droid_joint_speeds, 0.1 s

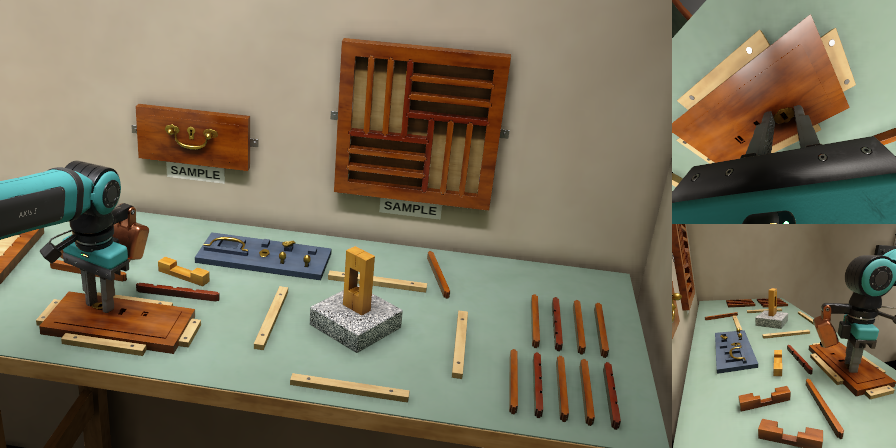R joints 31 -22 126 0 75 8, 376 -189 892, 0 0 -100, 63 78 0, 29. Camera -1019 -355 1777, 87 -16 -46, -16 -99 5

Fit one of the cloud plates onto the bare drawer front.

[0.00, 0.01, 0.01, 0.00, -0.01, 0.00, 0.60]
